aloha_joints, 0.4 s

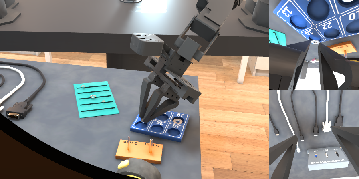R joints 17 18 84 1 79 17, 481 -338 181, -2 2 -100, 1 100 2, 66. L joints 35 57 51 25 44 -45, 572 33 33, 23 -53 -82, 92 40 0, 16. Camera 1110 1 396, -87 2 -49, 0 100 3
[0.618, 0.999, 0.886, 0.440, 0.763, -0.784, 0.23, 0.292, 0.317, 1.462, 0.026, 1.374, 0.292, 1.00]

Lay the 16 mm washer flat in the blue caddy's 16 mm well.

[0.623, 1.038, 0.832, 0.426, 0.776, -0.754, 0.21, 0.292, 0.317, 1.462, 0.026, 1.374, 0.292, 1.00]
